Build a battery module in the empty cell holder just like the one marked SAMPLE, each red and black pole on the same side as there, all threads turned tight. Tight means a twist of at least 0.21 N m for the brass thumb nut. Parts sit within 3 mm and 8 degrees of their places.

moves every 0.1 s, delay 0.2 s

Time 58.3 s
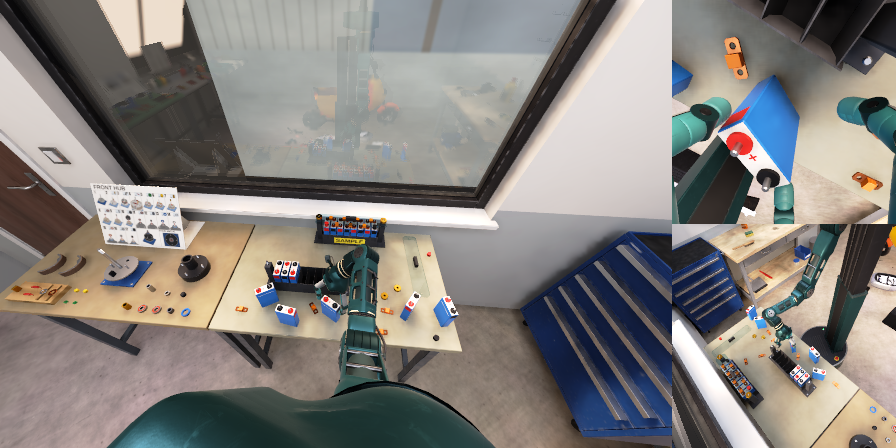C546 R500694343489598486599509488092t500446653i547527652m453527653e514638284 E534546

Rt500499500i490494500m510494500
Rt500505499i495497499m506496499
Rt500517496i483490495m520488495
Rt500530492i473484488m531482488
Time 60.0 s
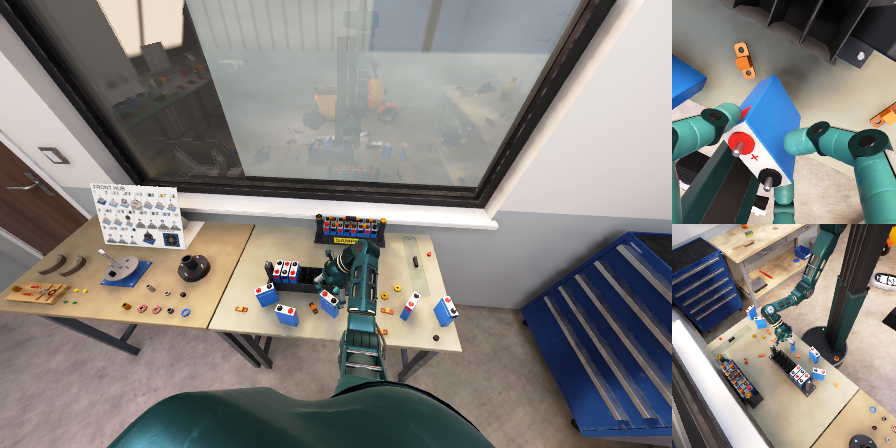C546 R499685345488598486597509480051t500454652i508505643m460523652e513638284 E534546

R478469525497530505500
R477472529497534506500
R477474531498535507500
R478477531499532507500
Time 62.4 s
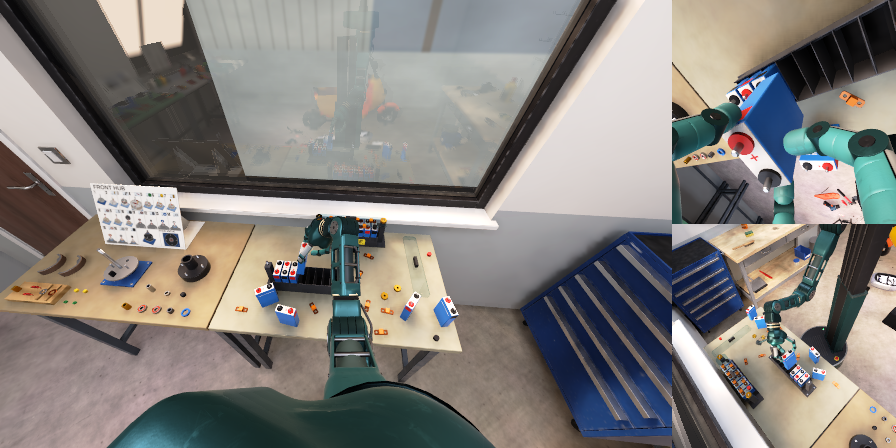C546 R479662371462592504537519409051t500454652i508505643m460523652e507634290 E534546

R499523499m535478485
R499520499m535478485
R500513500m535478485
R500507499m535478485
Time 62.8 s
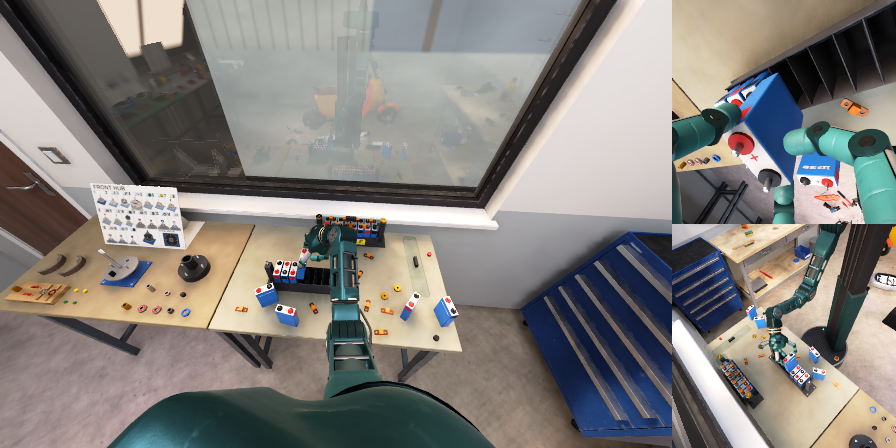C546 R478672371462592504537519409051t500454652i508505643m460523652e507635288 E534546

R501505499m535478485
R502504499m535478485
R503501499m535478485
R504500499m535478485
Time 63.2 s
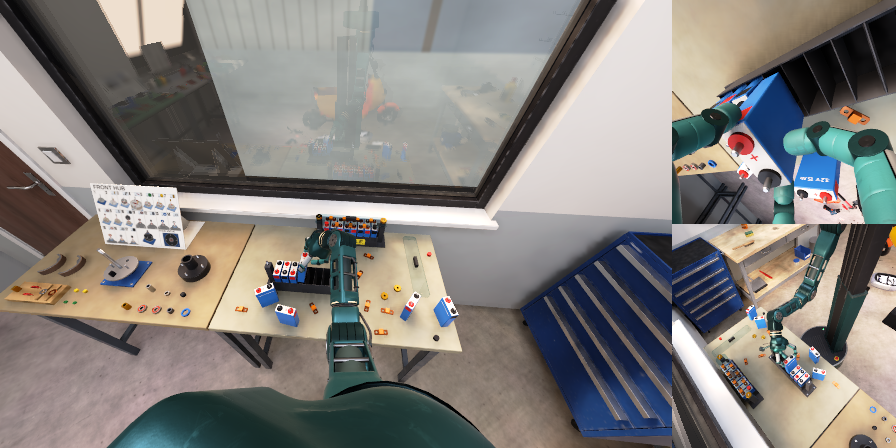C546 R478677371462592504537519409051t500454652i508505643m460523652e507636288 E534546

R505501499m535477485
R501502500500500498500m535477485
R494502501500501493500m535477484
R488504501499500488500m535477484
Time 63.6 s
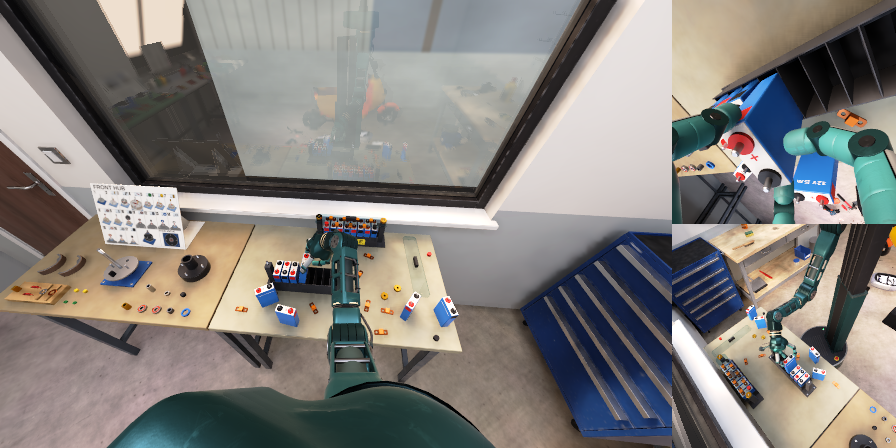C546 R479678371462592504537519409051t500454652i508505643m460523652e507636287 E534546

R485507501499500485500m535477484
R488512500499500488500m535477485
R494516500m535477485
R500518499m535477484
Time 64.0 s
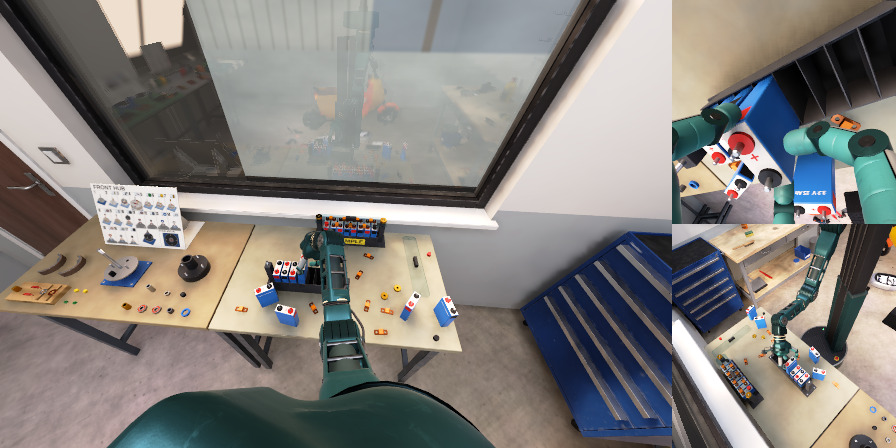C546 R475681372477597503540512409051t500454652i508505643m460523652e502635289 E534546

R501517499m535477484
R501514499m535477484
R500510499m535477484
R500506499m535477484
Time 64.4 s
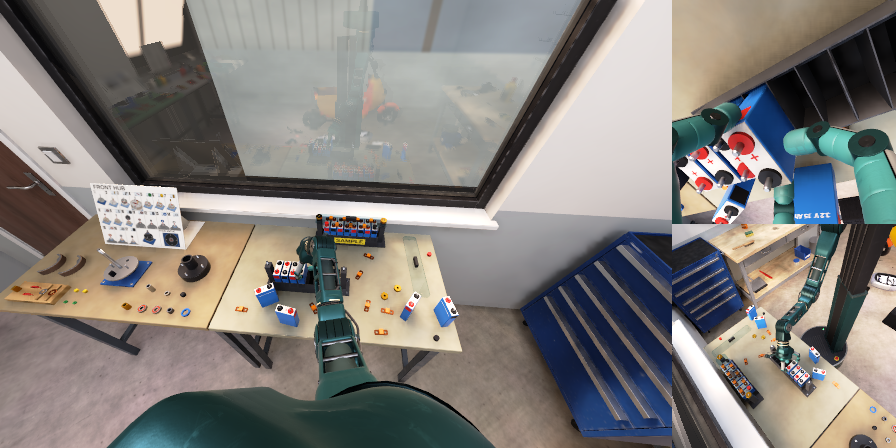C546 R474689372482598502540509409051t500454652i508505643m460523652e500634289 E534546

R500502499m535477484
Rm535477484
Rm535477485
Rm534477485
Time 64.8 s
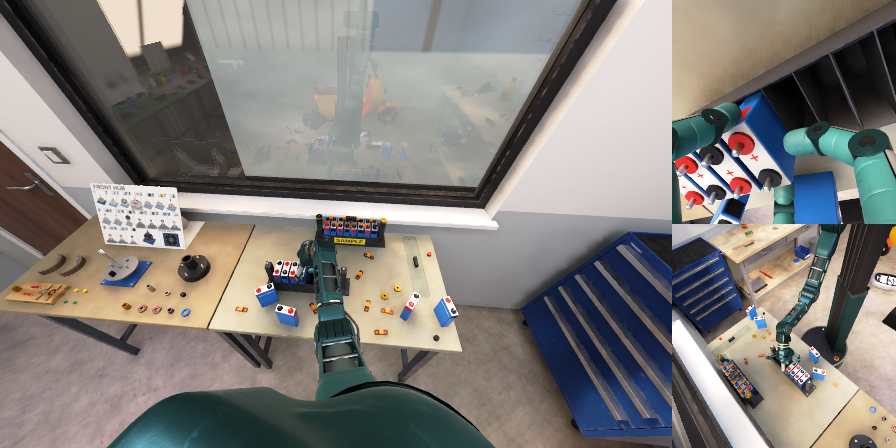C546 R474693372482598502540509409051t500454652i508505643m460523652e500634289 E534546

R500500499t500516497m519488495
Rt500499500m501500500
Ri501501500m499500500
Rt500499500i502501500m499501500
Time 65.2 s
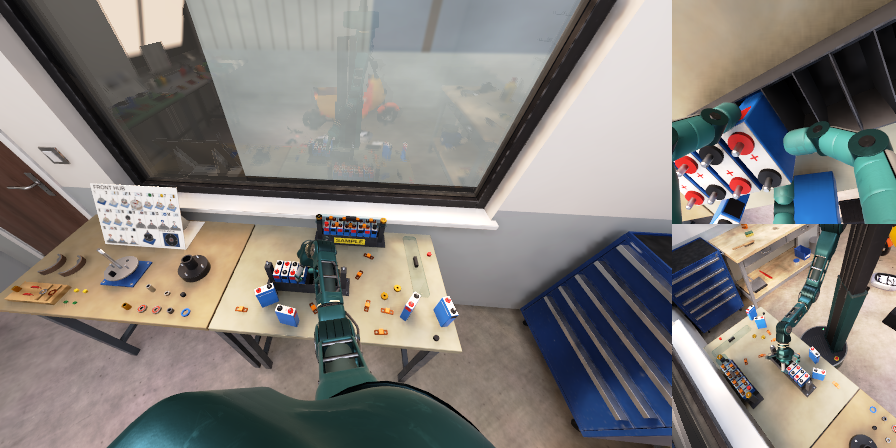C546 R474693372482598502540510409051t500453652i508505643m460523652e500634289 E534546

Rt500499500i503501501m499501500
Rt500498500i503502501m498501500
R499500500500500499500t500492500i516509506m493504500
Rt500489500i526515508m492505500
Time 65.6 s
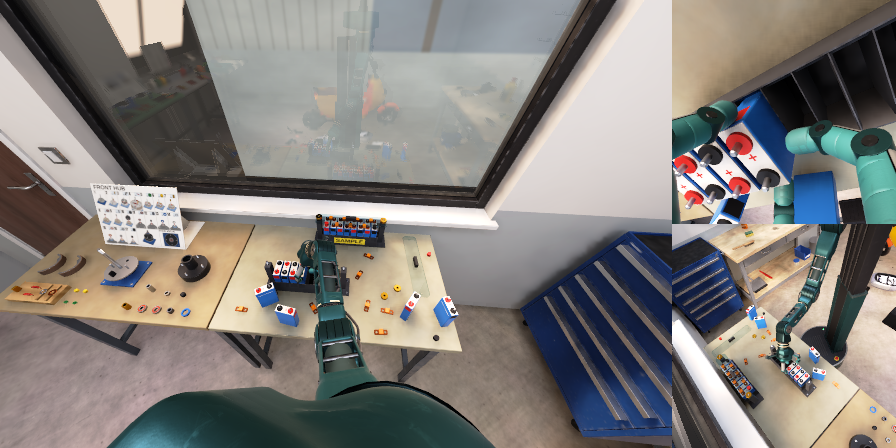C546 R474693372482598502540509409056t500450652i509505643m458524653e500634289 E534546

Rt500493500i530517508m495503500
Rt500499500i522513504m499500500
R501500500t500504500i513508501m503499500
Rt500505500
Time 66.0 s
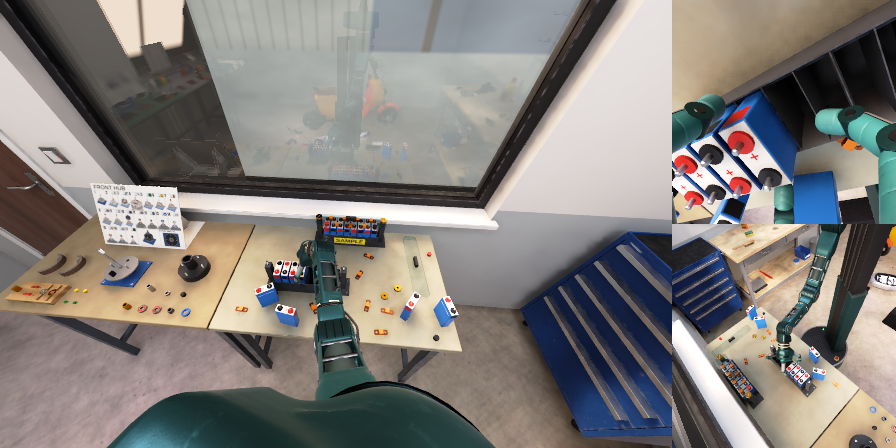C546 R474693372482598502540509409088t500441652i536521652m451528653e500634289 E534546

Rt500505500i503502500
Rt500503500
hold
hold
R500496500
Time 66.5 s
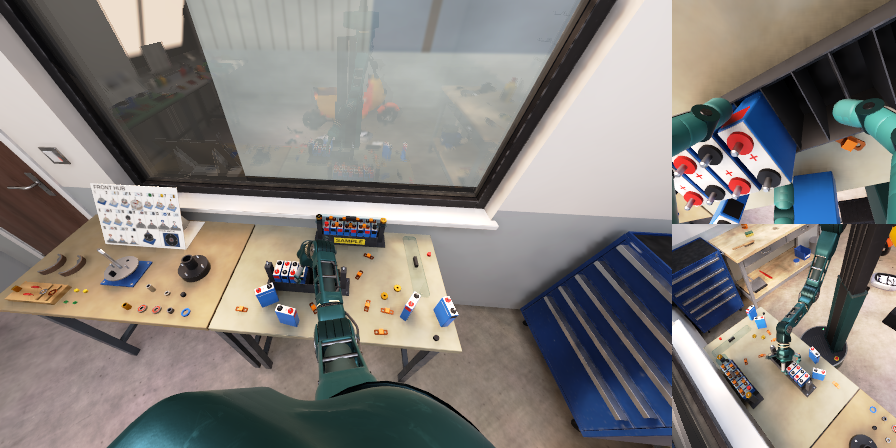C546 R474693372482598502540509409089t500446652i545526652m454527653e500634289 E534546

R500491500
R500485500500499500500
R499481498499497500500
R496480493499493499500
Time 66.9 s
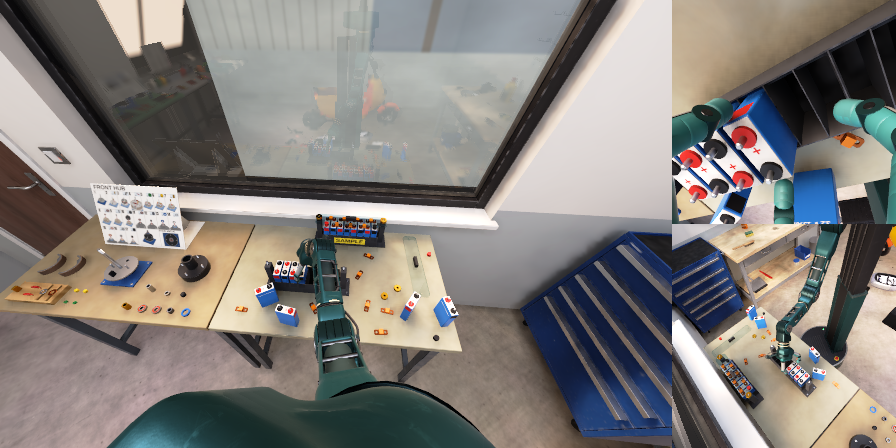C546 R474690372482598502540509409089t500447652i545526652m454527653e500634289 E534546

R494483487498487498500t500498500i503502500m498501500
R491489480497478497500
R487493475497471496500
R485496471497465497500
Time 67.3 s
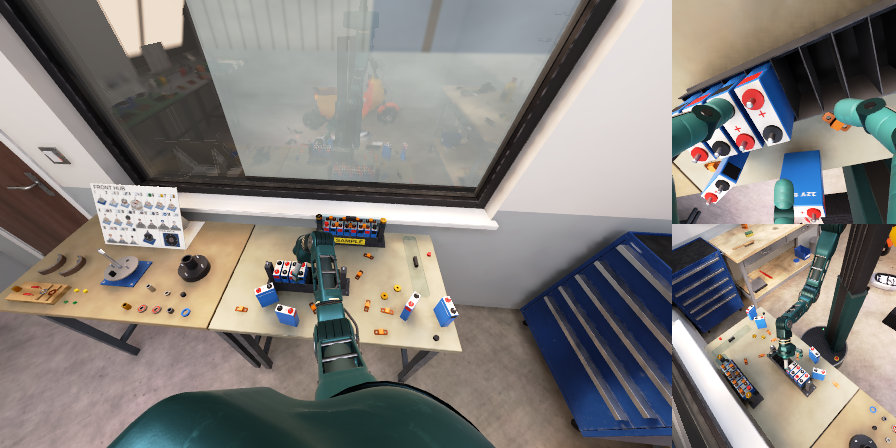C546 R472682368485599498554506416091t500446652i546527652m453527653e500634289 E534546

R485498468497461498500
R485500465497457500500
R484501464498455502500
R486500467499458504500
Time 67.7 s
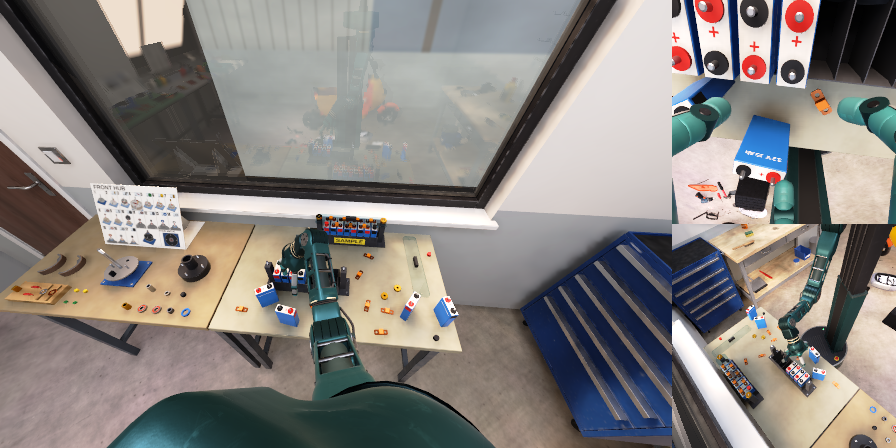C546 R466681354493599488590501457094t500445652i548528652m452528653e498634289 E534546

R488500471499464505500
R492500479498474505500
R495500487498484504500
R498500495499492502500
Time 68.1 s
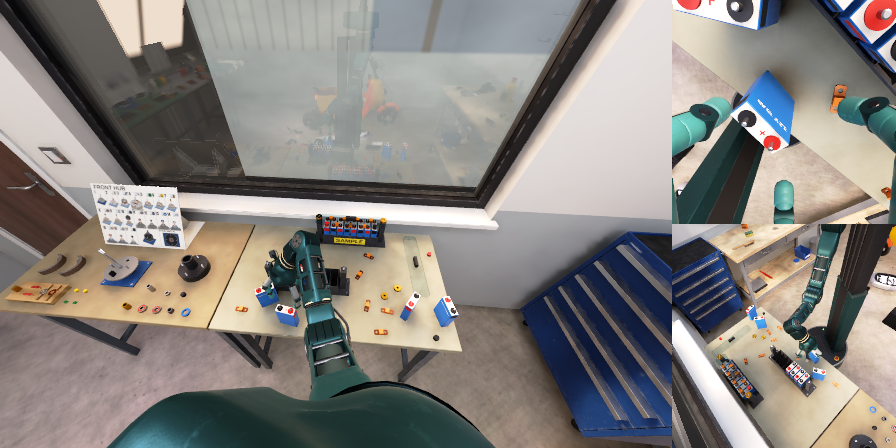C546 R460681341496599485599506515094t500445652i548528652m452528653e495634289 E534546

hold
hold
R500504500
R500509500
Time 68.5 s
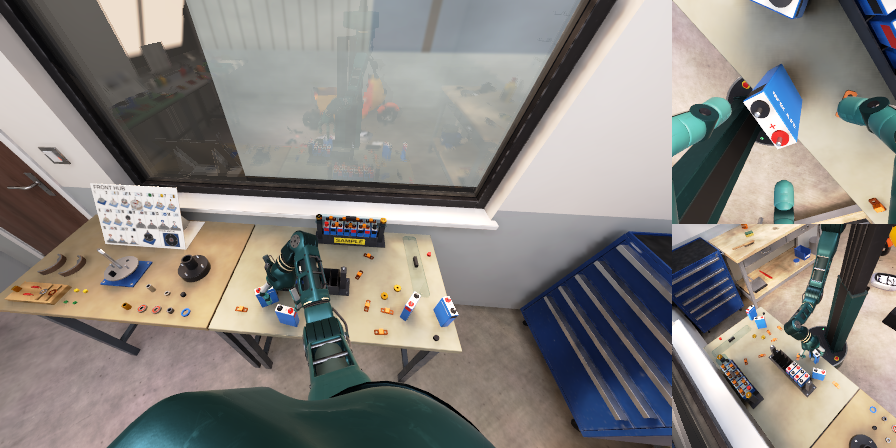C546 R459681339495598483596509525094t500445652i548528652m452528653e494634289 E534546

R500515500
R500520500
R501521500
R501520500
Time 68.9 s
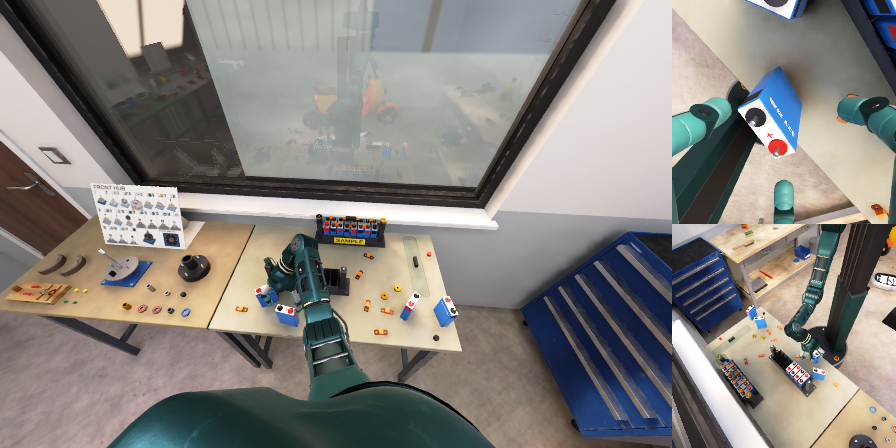C546 R459686339495598483596509525094t500445652i548528652m452528653e494634289 E534546

R500514500
R500508500
R500504500
hold
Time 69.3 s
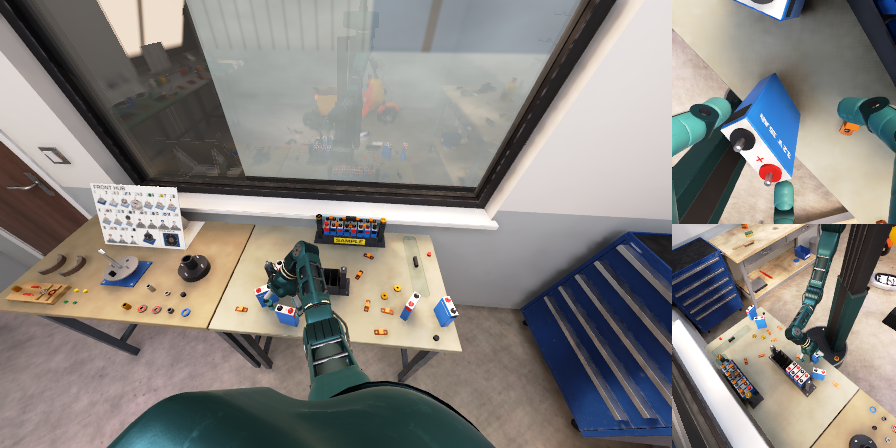C546 R459693339495598483596509525094t500445652i548528652m452528653e494634289 E534546

hold
Rt500503500i497498500m502499500
Rt500509500i492496500m507496500
Rt500512500i489494500m510494500
Rt500512500i489494500m510494500
Rt500499500i490494500
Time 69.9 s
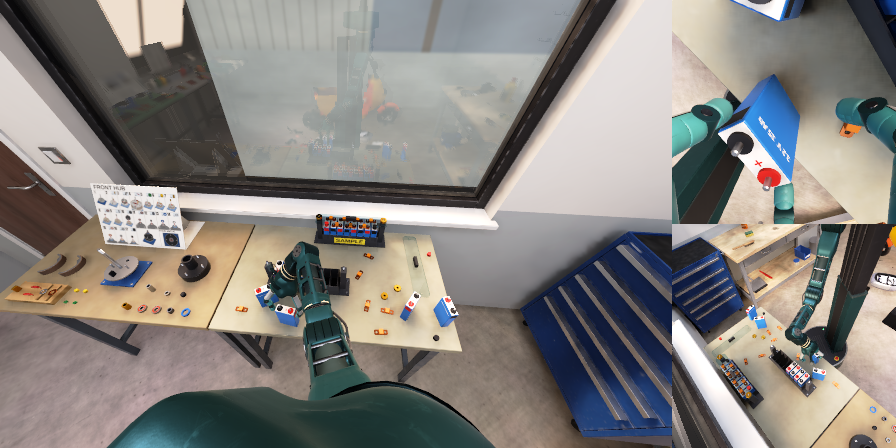C546 R459694339495598483597509525088t500448652i545526652m454527653e494634289 E534546

Rt500505499i495497499m507496499
Rt500517496i484491495m521488494
Rt500529492i473485488m533481487
Rt500532491i472484487m536479485
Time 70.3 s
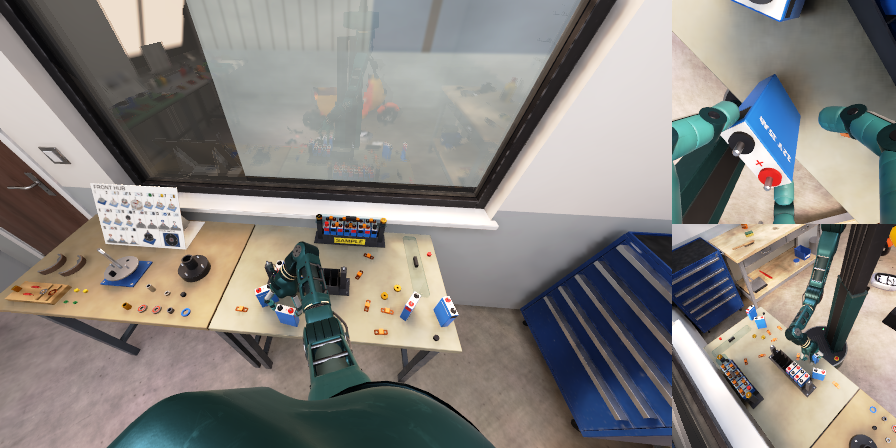C546 R459694339495598483597509525073t500452653i534519652m459524653e494634289 E534546

Rt500534490i480489490m538478484
Ri493496498
Ri500500502
hold
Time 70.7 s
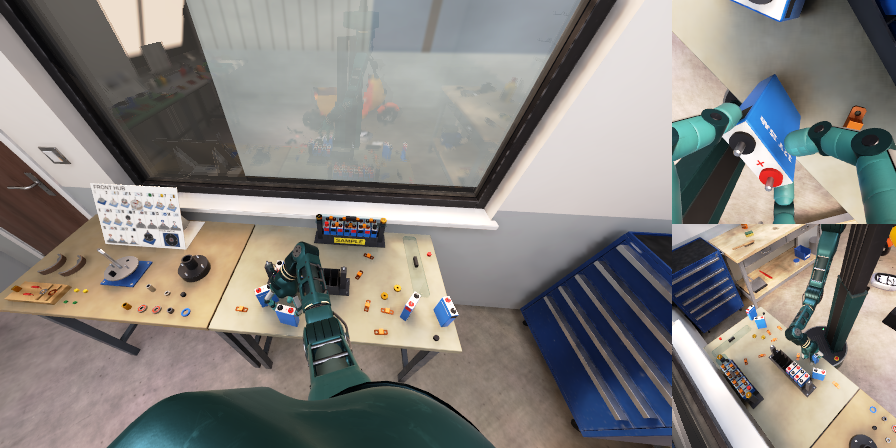C546 R459694339495598483596509525049t500454652i506504640m460523652e494634289 E534546

hold
hold
R501495500i499500500
R501490500
R502480504500503500500
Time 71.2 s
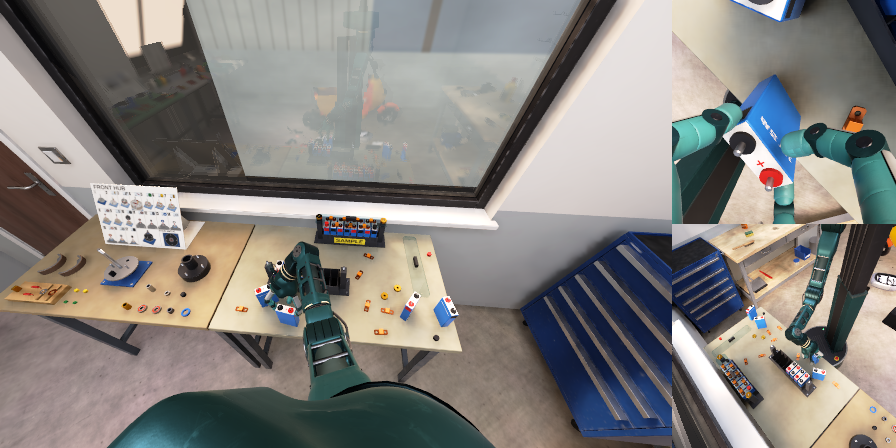C546 R459694339495598483596509525049t500455652i506503642m460523652e494634289 E534546

R504472508499508500500
R509463514499516502500
R514458519499522503500
R519458523499527504500
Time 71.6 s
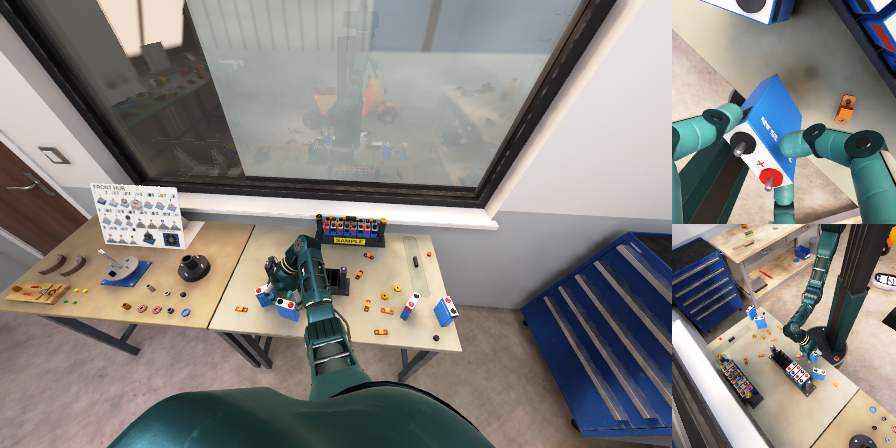C546 R460685341494598483598509516048t500455652i505503641m460523652e495634289 E534546

R521461525498530505500
R521466525498531506500
R520471524498529506500
R519478522498528506500
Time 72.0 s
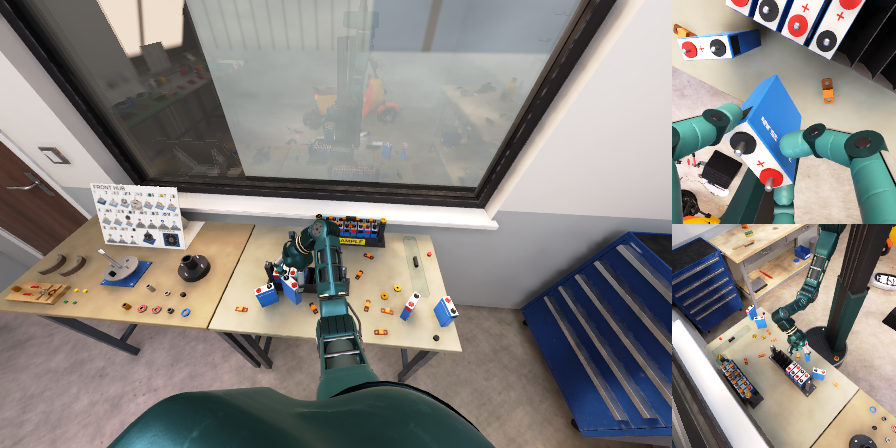C546 R468667351480597487595516474048t500455652i505503641m460523652e501633291 E534546

R519484521498527505500
R520491520497527504500
R522496520496528504500
R522501518496526503500
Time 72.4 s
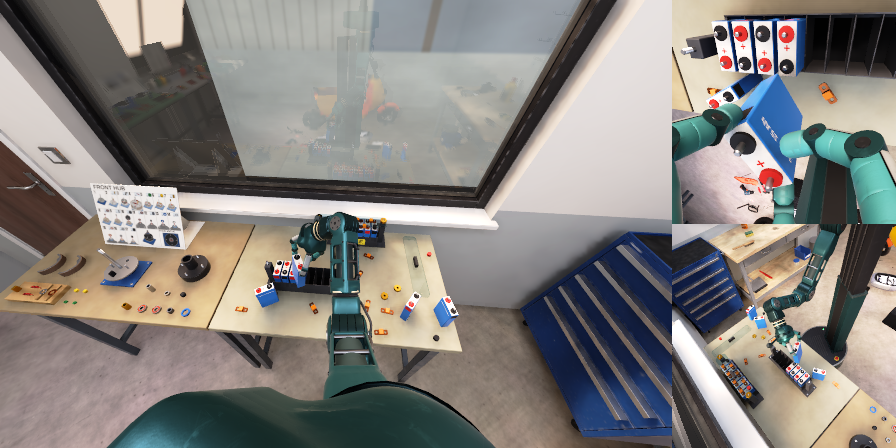C546 R477659361469595495574521436048t500455652i505503641m460523652e507633292 E534546

R519504516496523503500
R514504511497518502500
R509503506498512501500
R504501503499506501500
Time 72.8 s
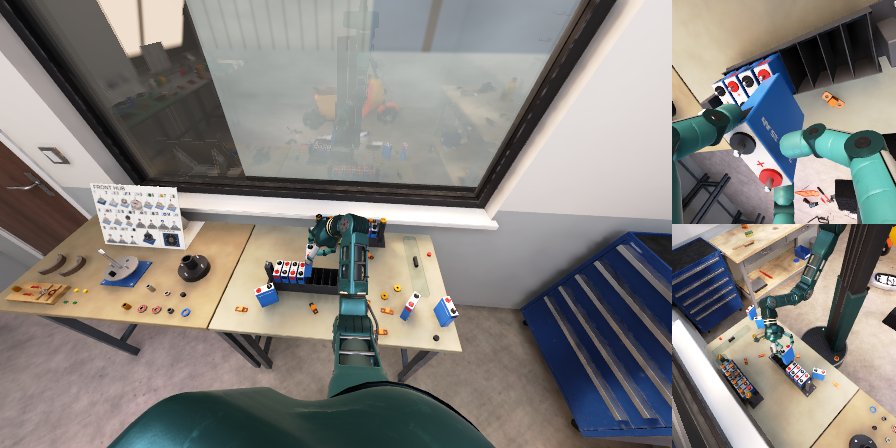C546 R485660369463593502544519412048t500455652i505503641m460523652e510633291 E534546

hold
hold
hold
R499502500502499501500
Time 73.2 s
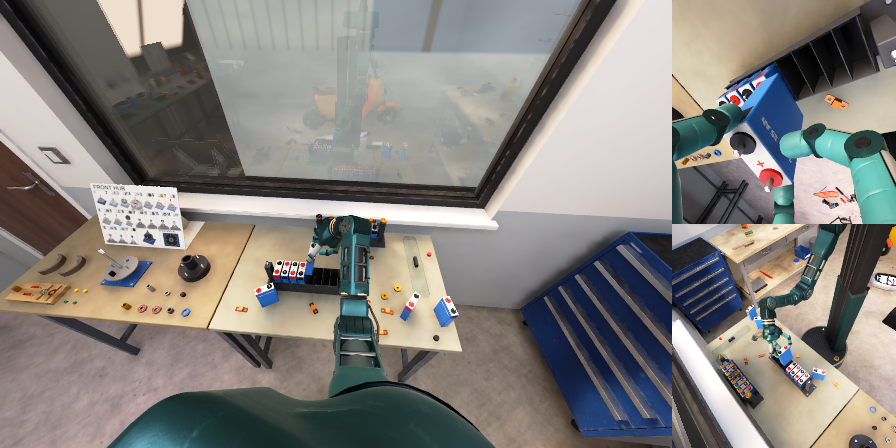C546 R487661371463593503537518409048t500455652i505503641m460523652e510633291 E534546

R498507500
R498514500501499501500
R498519500
R499523500
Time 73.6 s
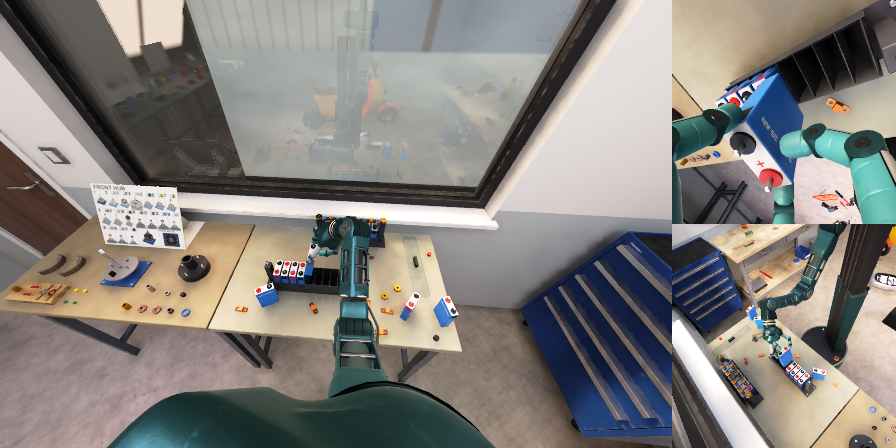C546 R486663371462592505537520409048t500455652i505503641m460523652e510634290 E534546

R500523500
R500516499
R500509499
R500506499
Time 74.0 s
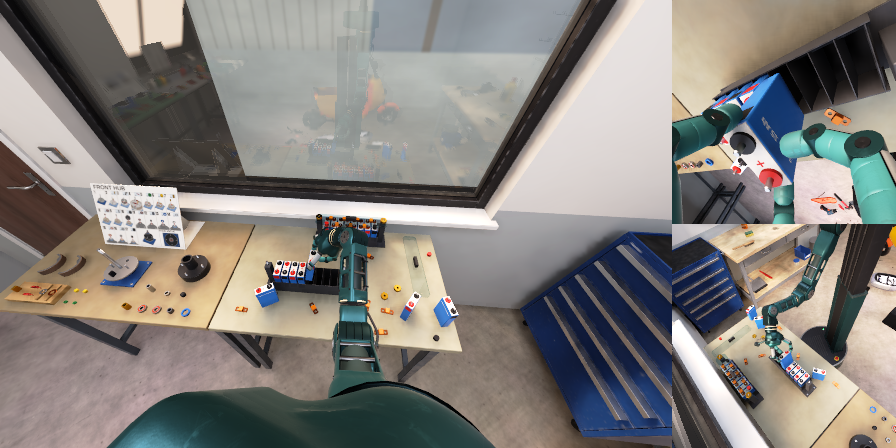C546 R486674371462592504538520410048t500455652i505503641m460523652e510635288 E534546

R501505499
R502502500
R504500500
R505500499
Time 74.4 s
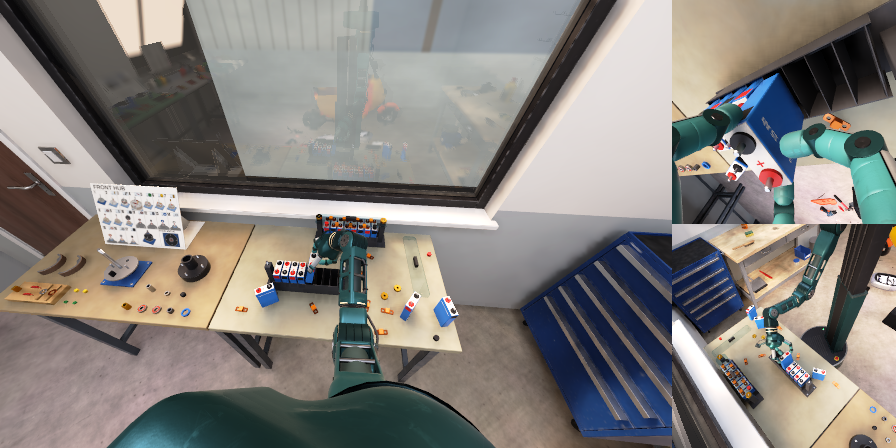C546 R486677371462592505538520410048t500455652i505503641m460523652e510636287 E534546

R503501499500500500500
R497503499500500495500
R491504500499500490500
R486506501499500487500
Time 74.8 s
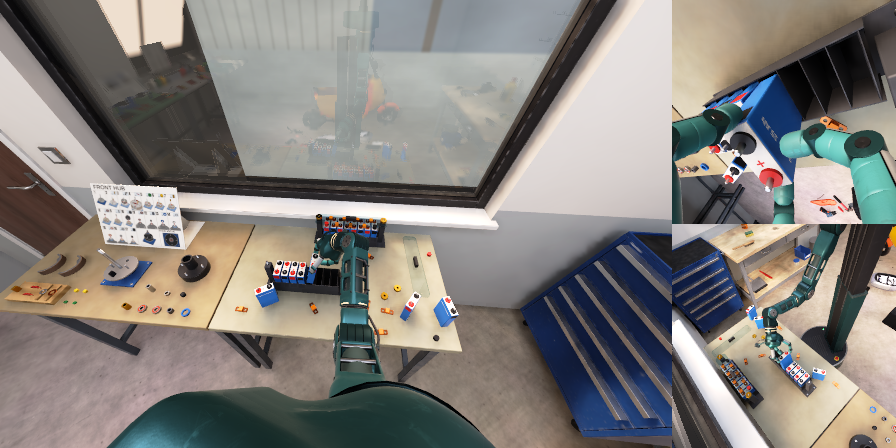C546 R487678371463593505538519410048t500455652i505503641m460523652e510636287 E534546

R485509501499500486500
R491514500
R498517500500500497500
R501518500
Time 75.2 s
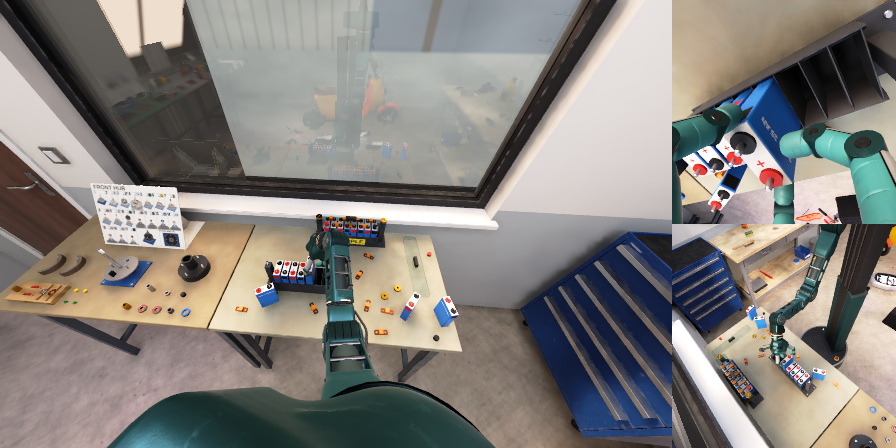C546 R482682371481598502541510409048t500455652i505503641m460523652e505635288 E534546

R501516500
R501512499
R500508499
R500504500
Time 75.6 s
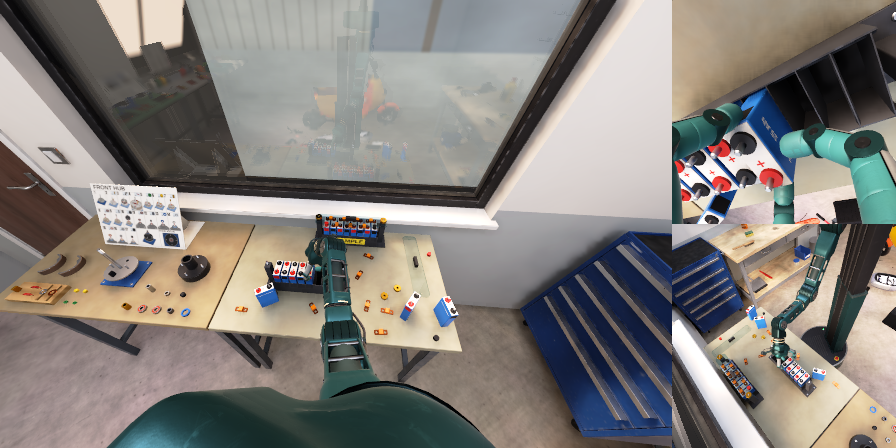C546 R482690372483598502541509409048t500455652i505503641m460523652e503635288 E534546

hold
hold
hold
hold
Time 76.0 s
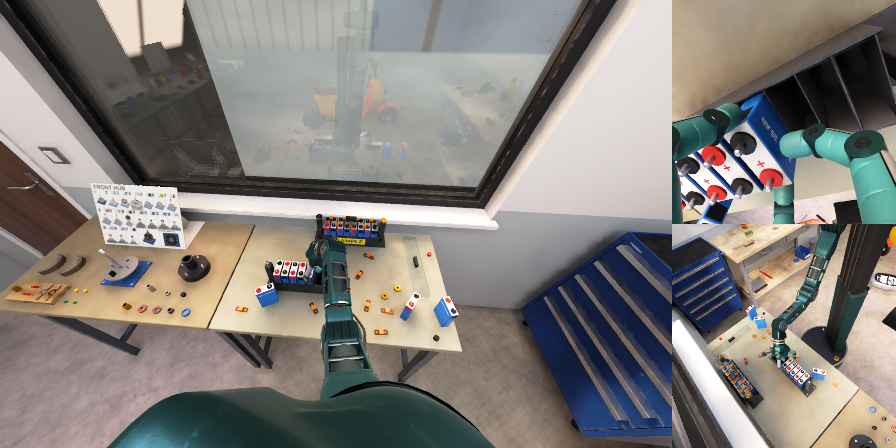C546 R482692372482598502541509409048t500455652i505503641m460523652e504635288 E534546

R500500499t500517497m521488495
Rt500499500m501500500
Ri501501500m499500500
Rt500499500i502501500m499501500
Rt500499500i503502501m499501500
Rt500498500m499501500
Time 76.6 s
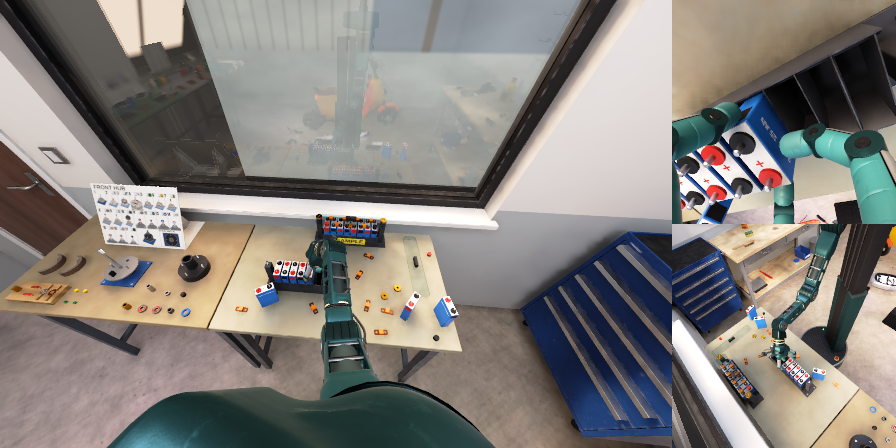C546 R482692372482598503541510409051t500453652i505503641m458524653e504635288 E534546

Rt500492500i516509507m493504500
Rt500488500i527516509m491505500
R500500500t500492500i532519509m494504500
Rt500499500i525514505m499501500
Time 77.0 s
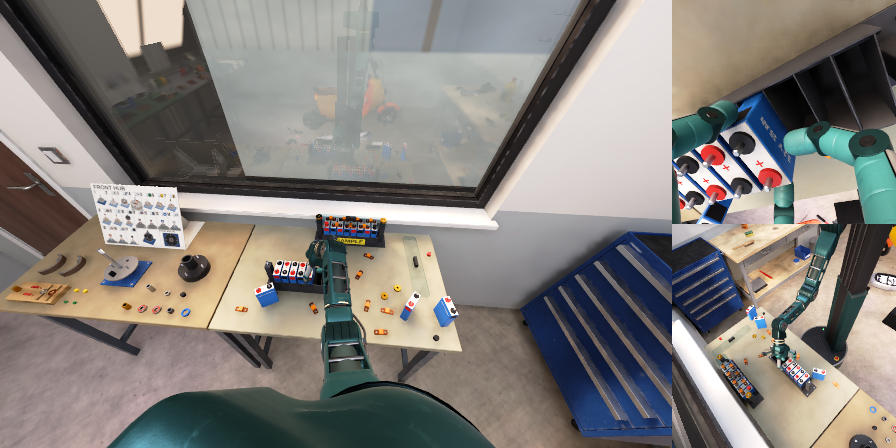C546 R482692372482598503541510409056t500451652i508505642m456525652e504635288 E534546

Rt500504500i515509502m502499500
Rt500505500m503498500
Ri504502500m504498500
hold
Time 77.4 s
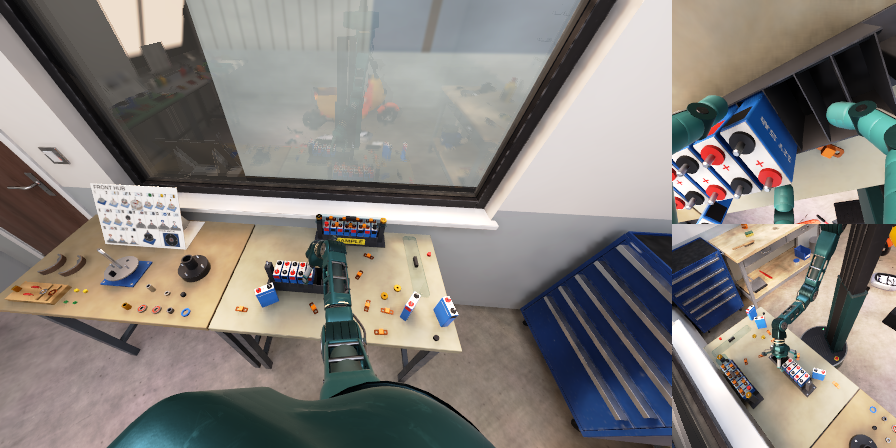C546 R482692372482598502541510409092t500443653i542524653m450529653e504635288 E534546

hold
R500495500
R500490500
R497484499501497499500
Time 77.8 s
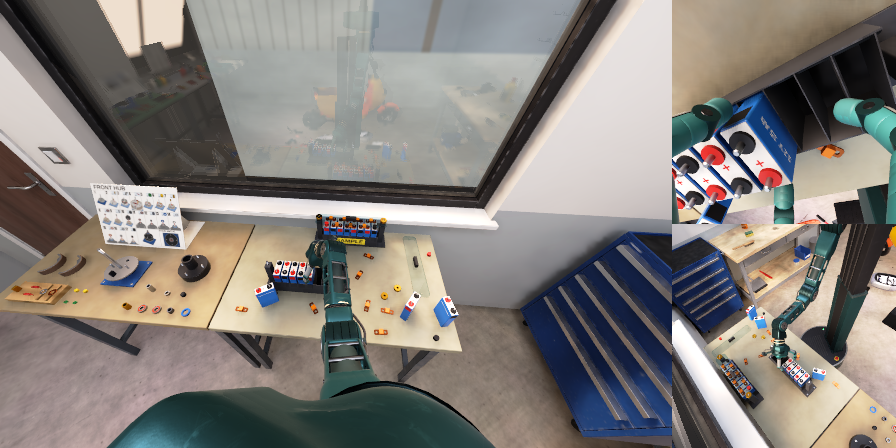C546 R482692372482598502541510409090t500446653i546526653m454527653e504635288 E534546

R494478498502493498500
R486475496503485496500
R478474493505476493500t500498500i502501500m498501500
R470477490508466490500
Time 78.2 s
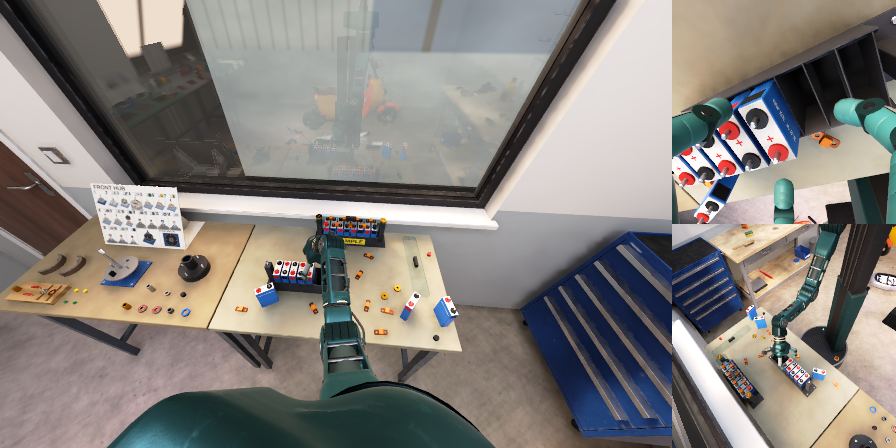C546 R480684371484599504548511413090t500446653i546526653m454527653e503635288 E534546

R464481489510458489500i502501500
R462483489512455489500
R461483488514454490500
R462483487514454490500
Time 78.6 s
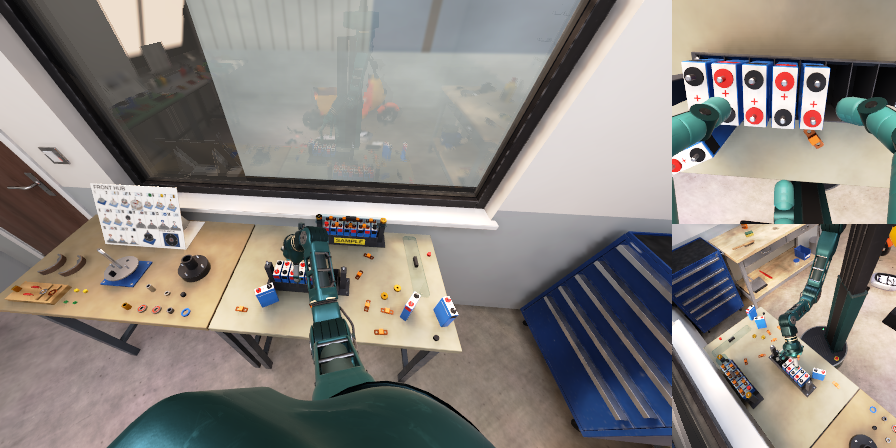C546 R467675367496599512588509453093t500445653i547527653m452528653e498634289 E534546

R463483487514455490500
R463483488515455491500
R463484488516456492500
R466485488514460493500
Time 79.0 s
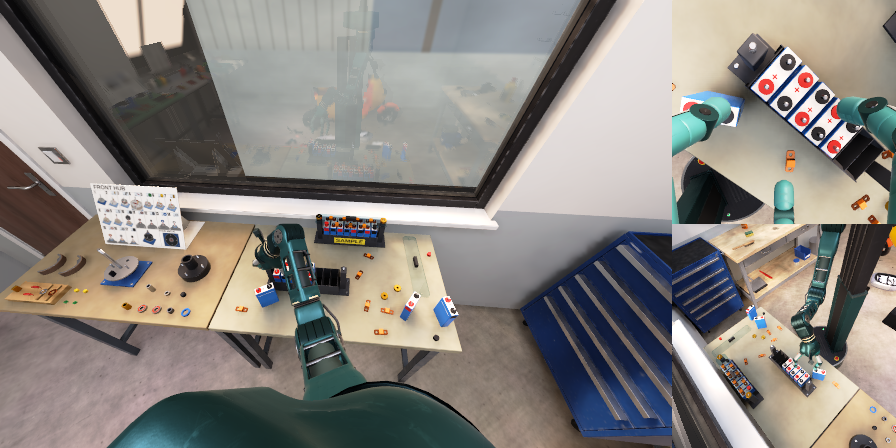C546 R450667363497595532598496522094t500445653i548527653m452528653e490633289 E534546

R471487488512465495500
R480491491508475497500
R488494495505485498500
R495497498502493499500
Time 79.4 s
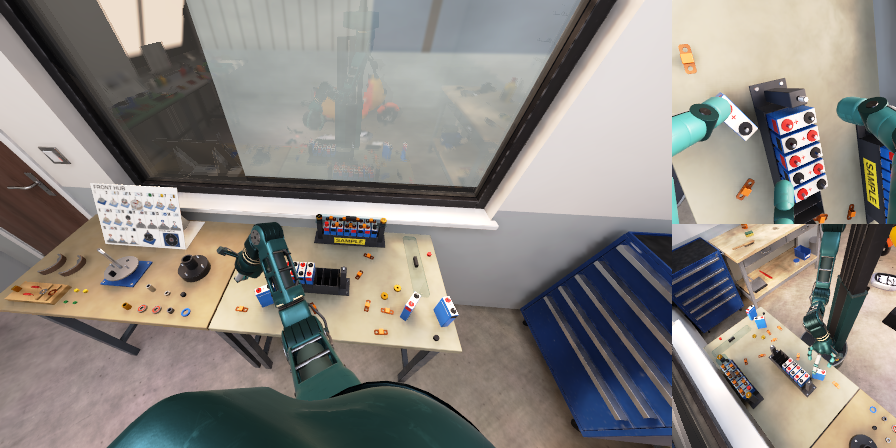C546 R435661358483587545569478568094t500445653i548527653m452528653e484631289 E534546

hold
hold
hold
hold
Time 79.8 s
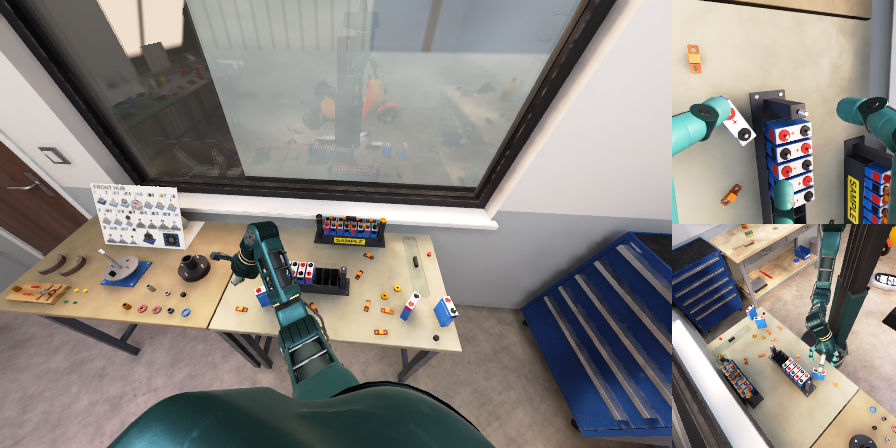C546 R433660357480586546562475574094t500445653i548527653m452528653e482631289 E534546

R500502500
R500508500e500509499
R500516499e500518500
R500523500e500523499
R500526500e501523498
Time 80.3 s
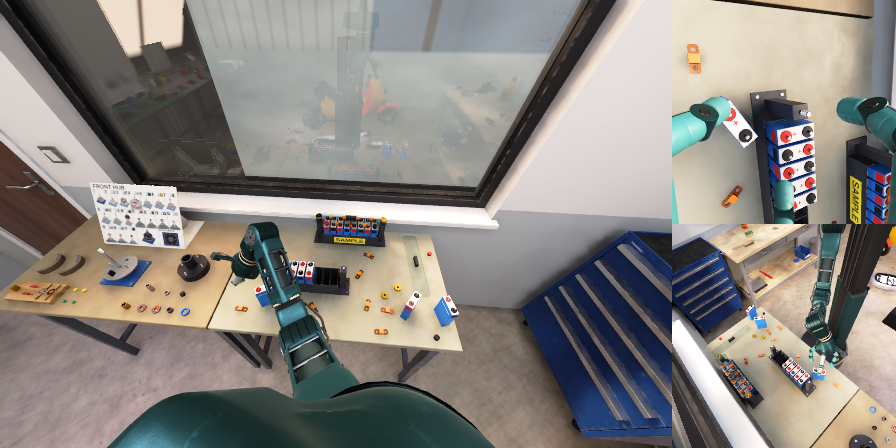C546 R433660357480586546563475574094t500445653i548527653m452528653e482629289 E534546

R500525500e501522498
R500522500e500521499
R500520500e500521500
R500517500e500520501
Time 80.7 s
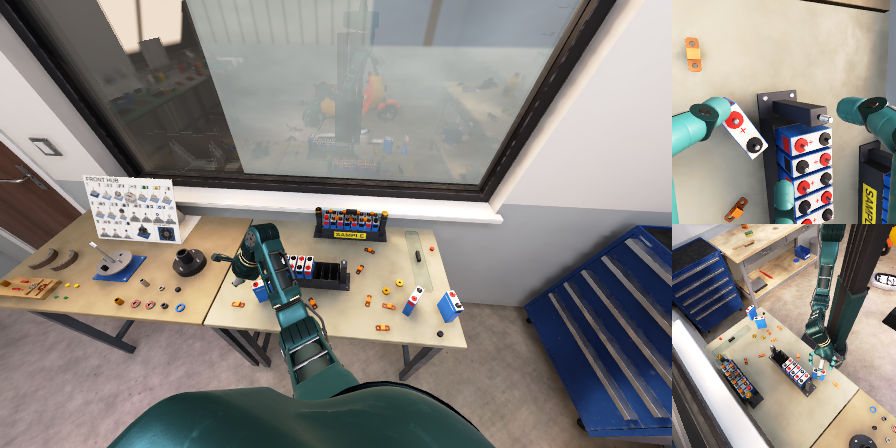C546 R433662357480586546563475574094t500445653i548527653m452528653e483630288 E534546

R500511500e499516502
hold
hold
hold
